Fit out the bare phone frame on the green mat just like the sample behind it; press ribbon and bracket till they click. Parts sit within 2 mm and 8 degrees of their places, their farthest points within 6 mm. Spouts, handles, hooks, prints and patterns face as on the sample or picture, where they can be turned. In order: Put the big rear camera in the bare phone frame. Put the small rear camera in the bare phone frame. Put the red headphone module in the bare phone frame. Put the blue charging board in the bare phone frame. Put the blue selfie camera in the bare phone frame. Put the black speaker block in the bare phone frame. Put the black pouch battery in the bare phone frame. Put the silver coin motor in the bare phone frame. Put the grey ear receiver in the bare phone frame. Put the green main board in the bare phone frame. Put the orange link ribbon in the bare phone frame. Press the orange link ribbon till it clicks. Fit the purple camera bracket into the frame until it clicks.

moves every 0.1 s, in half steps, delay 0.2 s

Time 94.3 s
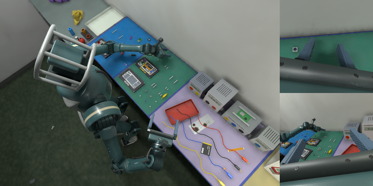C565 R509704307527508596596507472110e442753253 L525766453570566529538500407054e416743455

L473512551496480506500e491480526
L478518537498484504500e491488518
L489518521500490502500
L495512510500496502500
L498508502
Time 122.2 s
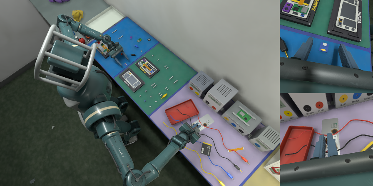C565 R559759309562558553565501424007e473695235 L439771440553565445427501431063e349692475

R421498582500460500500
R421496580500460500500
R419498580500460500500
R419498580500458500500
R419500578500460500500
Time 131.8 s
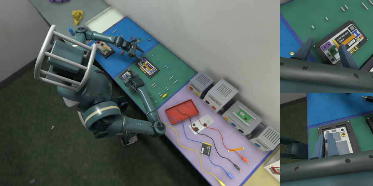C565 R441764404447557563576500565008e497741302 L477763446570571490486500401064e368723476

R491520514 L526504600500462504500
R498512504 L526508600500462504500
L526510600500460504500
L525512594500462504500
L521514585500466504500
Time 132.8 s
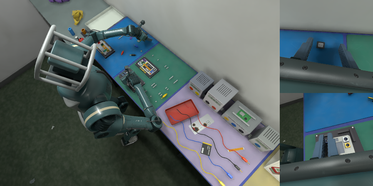C565 R435770413447557563577500564008e493745308 L490768496555576534551501414064e385732473

hold
hold
hold
R500504500 L498514500500498500467
R500506500 L498526500500496500500
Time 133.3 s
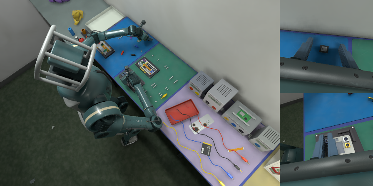C565 R435770413447557563577500564008e493745308 L490771499554576536554501416064e386733472

R498508500 L498528500
R500508500 L500518500
R500506500 L500512500
L500508500
L500506500
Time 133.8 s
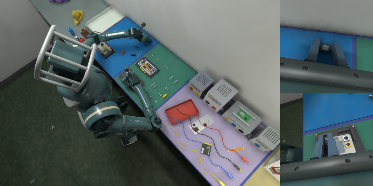C565 R435771413447557563577500564008e493745308 L490776499553576537556501417031e386734471

hold
hold
L500498500
R500500500 L500496500
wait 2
R500498500500498500505 L500498500500500500489
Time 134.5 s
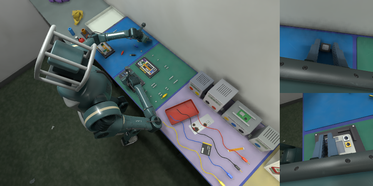C565 R435771413447557563577500564008e493745308 L490776499553576537556501417031e386735471

hold
R500500500500500500500
hold
R500498498
R506492492500502500500 L498490494500500500495
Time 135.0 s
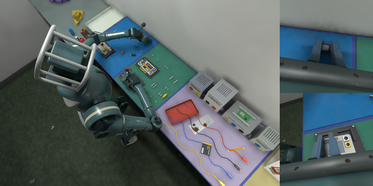C565 R435771413447557563576500565013e493745308 L490776499553576537556501417023e386735471

R517484485500504500540 L495480482
R534478466500508500540 L490470457500498500500
R551476449500512500540 L486470431500496500500e490494503
R566480434500514500540 L481472409500496502500
R572484426498516500540 L478476401500496502500
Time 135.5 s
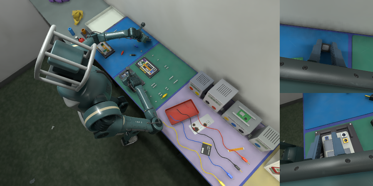C565 R437769410448557564578500563026e494744303 L489773496553576537556501417023e385734472

R575488422498516498540e506454396 L478484395498496500500
R575490422498516498536e500448398 L478486395498496500500
R576492424498516500500 L478488393500496500500
R576492424500518500500 L476492392500496502500
R577492422500518500500 L476494394
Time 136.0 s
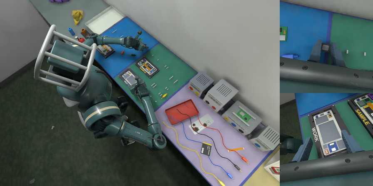C565 R458764390459558570587500550076e497733277 L483766468552576538559500419023e385737470

R577494422498516500500 L478494393500498500500e543516482
R576496424498516500500 L478496393500496500500e560486499
R577498422498518500500 L478498395e576470504
R577498420498518500500 L478500395e584474495
R577498422498518500500 L478502395e591484477
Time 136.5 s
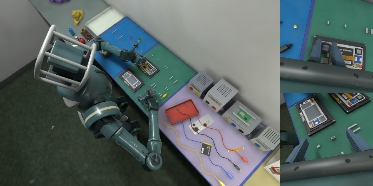C565 R476763371470559575593501537094e489718254 L478764442551576540561501421023e395741465

R577498422498516500500 L478506395e592492461
R579498420498516500500 L478508393e601484452
R579498422500518498500 L480512401e615446454
R579500422500518498500 L481516415e615424452
R577502422498518500500 L486520437500498500500e583446455
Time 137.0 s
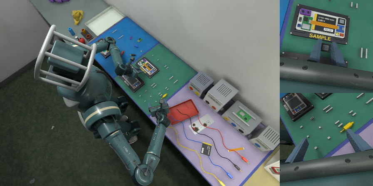C565 R499762349483560578598501520094e479705240 L472765411550577540562501422023e419736459

R577502420498518500500 L489522453e550476459
R577500420498516500500 L493520474e528488472
R577502422498516500500 L497516488e513492489
R579502422498518500500 L500510496e504496496
R579504420498518500500
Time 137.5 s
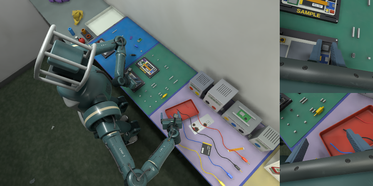C565 R520762328497561579600501504094e474696236 L468770395550576541563501422023e439725448

R577506420498518500500
R577506422498518500500
R577506422498518500500
R579508420498518500500
R579510420498518500500
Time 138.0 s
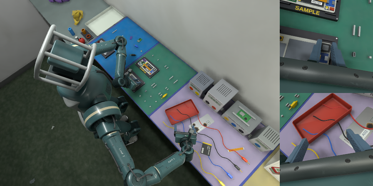C565 R541764307509562578599501488094e474696236 L468771395550576541563500422023e440724447

R579512422498518500500
R572514428498516500500
R564516438498514500500
R551518449498512500500
R536518462498510500500
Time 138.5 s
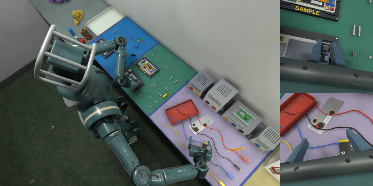C565 R561766287521563575596501473094e480704241 L468771395550576541563500422023e440724447

R521518477
R511512489
R504508496500502500500
hold
hold
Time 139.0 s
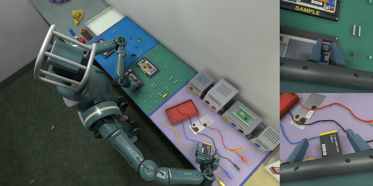C565 R570771278525564573594501466094e485711247 L468771395550576541563500422023e440724447

hold
R502514500500498500467 L500504500
R502528500500496500500 L500506500500498500500e508490496
R502528500 L500508500e510486497
R502518500 L500508500e510484497
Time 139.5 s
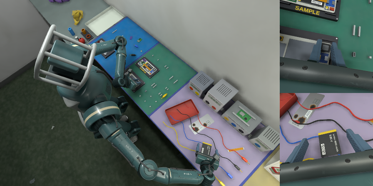C565 R570771278526564572594501466094e486712247 L468771395550576541563500422023e440724447

R500512500
R500510500 L500502500
hold
hold
R500500500
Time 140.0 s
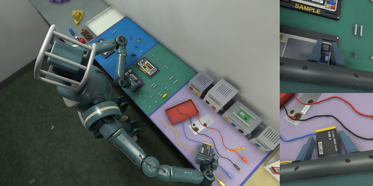C565 R571777278525564573595501467061e488715250 L468773395550576541563500423023e442722447

R500496500
hold
hold
hold
R500500500500500500488 L500500500500500500510
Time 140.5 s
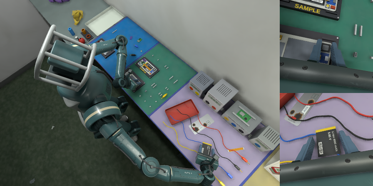C565 R570776278525564573595501467061e487715250 L468773395550576541563500423023e442722447

L500500500500500500505
hold
hold
R498494502 L500496502500502502500
R494482506500498500495 L502486508498504502500e505466512
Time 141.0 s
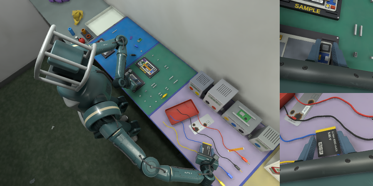C565 R570776278525564573595501467053e487715250 L468773395550576541563500423028e442722447

R483470517500496500500 L503476520496510504523e502434530
R466460536500492500500 L504474536493518510500e481424557
R447458557500486500500 L503476550491524514500
R434462570500484500500 L505480558491528516500
R427468578500482500500 L507484560491530518500
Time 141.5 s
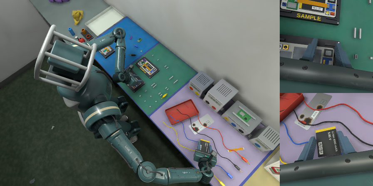C565 R565770283522564574596501471053e483710245 L469768400549580533555500417047e441711453

R423474580500480500500 L506488562493532518500
R425480580502480500500 L506490562493534514500
R425482580502480500500 L506490564495534512500
R423484582500480500500 L504492566497534512500
R425486580500480500500e494490496 L504494568500536508500e414470529
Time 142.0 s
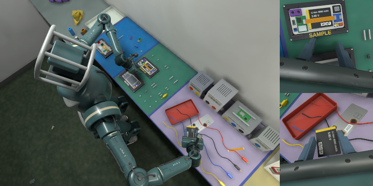C565 R546763304509564576599501487053e476699237 L470764417544589514529500404051e418698474

R425488580502480500500 L506496570500538504500e417474523
R425488580502482500500 L506498570500538500500
R423492582500482502500 L504500568500536494500
R425494580500480502500 L504502566501534490500
R425494580500480500500 L504500564499534486500
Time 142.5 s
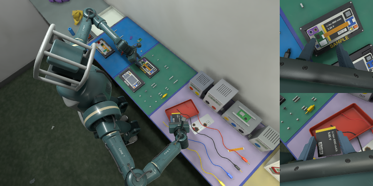C565 R527759323497564577600500503053e474696236 L472763433543591500500500400051e395691481

R427494580500482500500 L503502560497534484500
R425496580500482500500 L501504558495532482500
R425498580500482500500 L503506556493530482500
R425500580502480500500e536536532 L503508556493530480500
R425500578500480500500e542536540 L503508552491530477500
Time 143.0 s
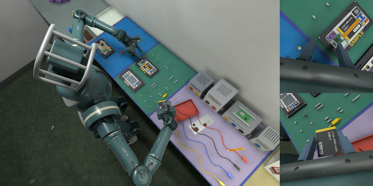C565 R505757346483564575598501522053e479703240 L472764452553583482468500405051e377692482

R425500578500482500500e541544548 L501510548489526477500
R425502580500482500500 L501512544489524479500
R425504580500482500500 L502516536491520481500
R425506580500482500500 L502516528493516484500
R427508578500482500500 L501516518495512490500
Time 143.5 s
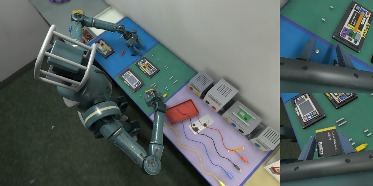C565 R485758367470564571592500539053e489714252 L473767465561570462447500415051e371698482

R425510578500482500500 L500514508
R428514576500482500500 L500510502498502498500
R428518576502482500500e520540599 L500506500
R432522572502482500500
R438524565500484500500
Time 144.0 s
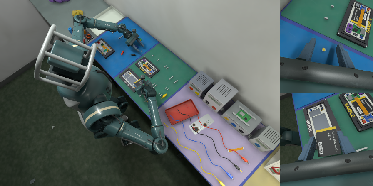C565 R465761387459564564584500554053e499728275 L473770469562564456442501419051e372702482

R449530551500488500500
R464532538500492500500
R479528523500494500500
R491520510
R498512502
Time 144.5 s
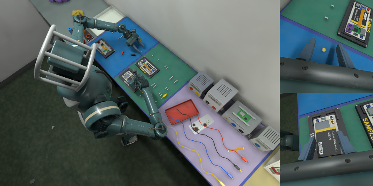C565 R451768401451564559577500564053e499736295 L473770469562564456442501419051e372702481

R500506500
hold
hold
hold
R500502500 L502514500500500500467
R500506498 L502528502
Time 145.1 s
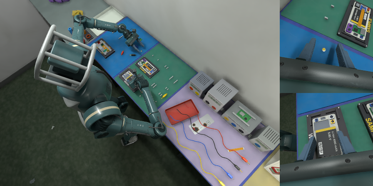C565 R451770402451564559577500564053e498738297 L473770469562564456442501419051e372702481

R500510498 L502528500
R500510500 L502518500
L500512500
L500508500
L500504500
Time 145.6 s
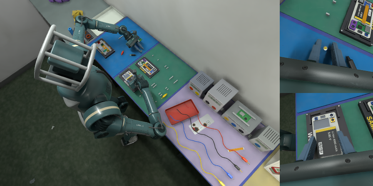C565 R451772402451564559577500564053e498738297 L473775469562564456442501419021e374704481

hold
hold
L500498500
L500496500
hold
hold
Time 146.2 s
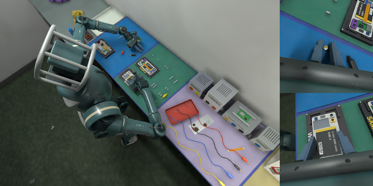C565 R451772402451564559577500564053e498738297 L473776469562564456442501419018e374704481

R502502500500500500510 L500500500500502500490
R500502500500500500505
hold
R500500500
R500498500
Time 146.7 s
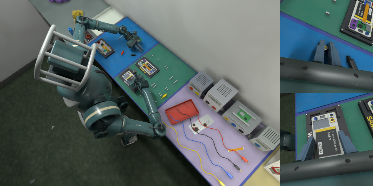C565 R451772402451564559577500564058e498738297 L473776469562565455441501419010e375704481

R502488500500502498500 L500500500500500500497
R504474498500506498472 L500498498
R510462493498514498500 L498488492500502500500
R515458487496524498500 L495476482500506500500
R519462483494532498500 L491468455500516500500e496480502
R523470481494536498500 L484466429500526500500
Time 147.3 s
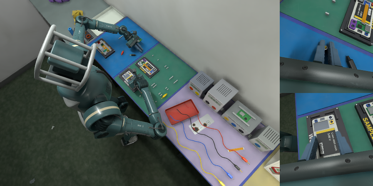C565 R452767401455565561580500560040e499737296 L473775468562564455440501420010e374704481

R523478481494538498500 L481468409500534500500
R523482481494538498500 L478476397500538500500
R523486481492538500500 L478480393500540500500
R525488481492538500500 L478484393500540500500
R523492479492538500500 L478488395500540500500
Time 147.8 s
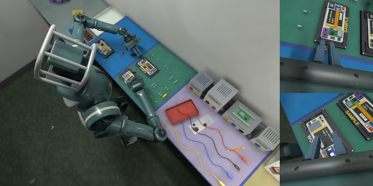C565 R458760396477569568595500532030e498736290 L469767449549565442423501436010e374700482

R523492479494538500500e496506502 L476492392500540500500
R523496479494538500500 L476496392500540500500
R525498481492536500500 L476498392498540502500e564502498
R525500481492536502500 L476502394498538502500e570504494
R523500479494538502500 L478504397500538500500e575506490
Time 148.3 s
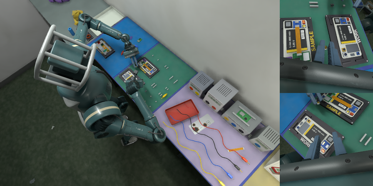C565 R464757391501574567600500497030e497739290 L463764421525565428405501468010e383701482

R523502479494538502500 L479510405500536500500e575512486
R523504479492538502500 L483516415500532500500e573516482
R525508479492536504500 L486522433500524500500e561514481
R525510479494536504500 L489524451500518500500
R523514479494536504500e505496512 L493520474500510500500
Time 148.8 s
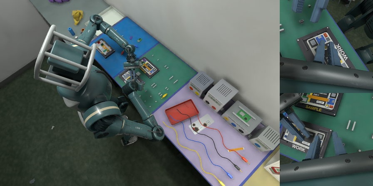C565 R471758386522579558593501464030e495742294 L458766394499565424400500501010e403703479

R523518479494538504500e517480513 L497516490500504500500
R523522481494536504500e520476509 L500508498
R521526483496530504500e514482505
R515534485498524502500e512486499
R511536489498518502500e510486497
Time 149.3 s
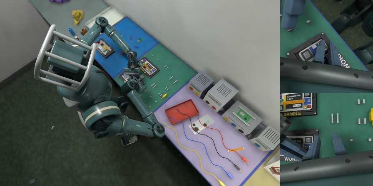C565 R477762380536583543576501435030e497740297 L456771387493565424401501510010e410706476

R506528494e508486498
R502518498e506490498
R500510500500500500500e504494500
hold
R500500500
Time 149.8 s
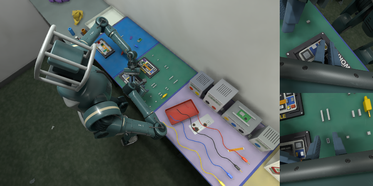C565 R480769378540584537566501425030e499737296 L456771387493565424401501510010e410706476

hold
R500500500500500500484
R500510500498502500500 L502504500
R498522500 L502506500
R498522500 L500508498
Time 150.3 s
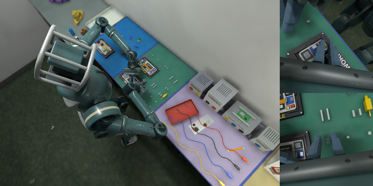C565 R480770378540584537566501425025e499736296 L456771387493565424401501510010e410706476

R500516500 L500508498
hold
R500504500
hold
hold
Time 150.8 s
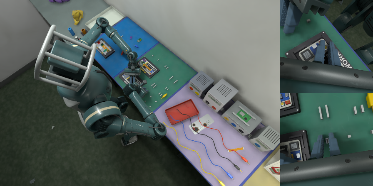C565 R480774378541584536566500425014e498738296 L456772387493565424401501510010e411707476

R500500500500500500493 L500500500500500500505
hold
hold
hold
R500500500500500500497
hold
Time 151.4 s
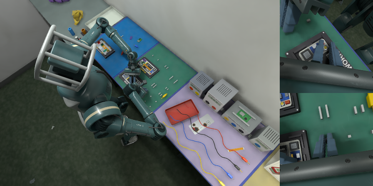C565 R480774378541584536566500425007e498738296 L457772387493565424401501510015e411707476

R500498500 L500498502
R496488504e509486511 L500490508500498500500
R489476509e520472529 L503480520500496500540
R474466527e525466561 L505474546498490500540
R457462544500502502500e521462593 L510472573498482500540
R442464561e511454621 L513474593498476500540
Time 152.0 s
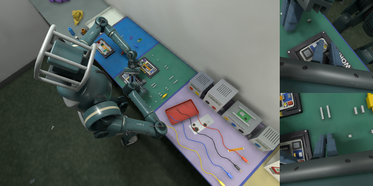C565 R479773378541584536566500425006e500735298 L457771388493565424400501509015e409706477

R434472570e500446634 L514478603498474500540
R428482574e486442637 L514484609496472500539
R428488574e473438631 L516488613496472500500
R428496574500502500500e461438620 L516492611498472500500
R428502574e450438611 L516494611498472500500
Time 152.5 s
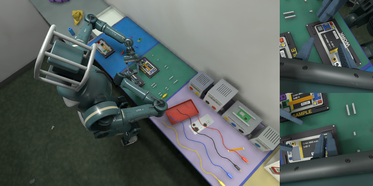C565 R464764394541584535565500424006e502723329 L460764413510563423401501487064e390702482

R434510568e445456591 L516496611498472498500
R443518559e448486565 L516498613498472498500
R457524544e458508542 L516500613498472500500
R470528528 L516500611498472500500
R483522515 L518502611498472498500
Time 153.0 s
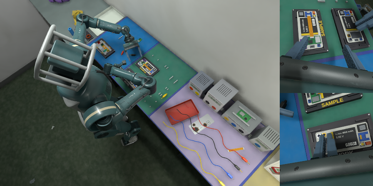C565 R446766412542584534564499423006e489711356 L463762443530561427407501462085e377701482

R494516506502500500500 L516506613498472498500
L516510613498472498500
L516512611498472498500
R500500500 L514514601498474498500
L513518591500478500500
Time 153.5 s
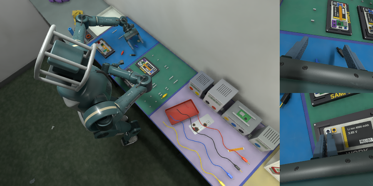C565 R442771416542584535564500423006e484714360 L467763471547559435419501442085e377702482

L510522571500482500500e532512500
L507524550500486498500
L504520530500492498500
L501516512
hold
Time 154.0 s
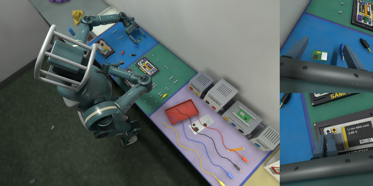C565 R442771416542584535564500423006e484714360 L470768495561557445433501426085e384706482

hold
L500500500
hold
L500502500500498500466
R500504498 L500514500
R500508496 L500526500
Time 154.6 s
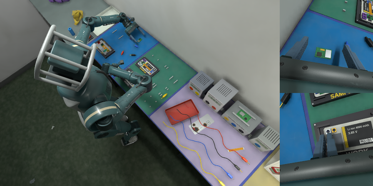C565 R442771416542584535564500423006e484714360 L470770497562557446434501425085e385707481

R500510496 L500526500
R500508498 L500520500
R500506500 L500512500
R500506500 L500508500
L500504500
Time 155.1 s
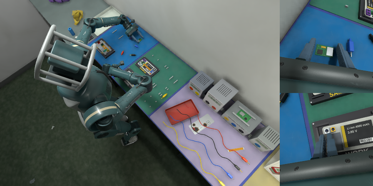C565 R442772416541584535564500423006e484714359 L470775497562557446434501425051e387710481

hold
hold
R500502500
hold
hold
L502500500
R500500500 L502498500
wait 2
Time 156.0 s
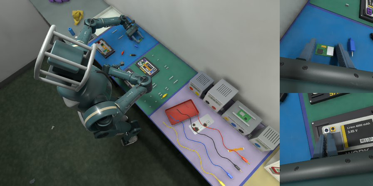C565 R442773415542584535564500423006e484715359 L470776497562557446434501425051e387711481

hold
R500500500500498500504 L498500500500500500489
hold
R500500500500500500500
hold
hold
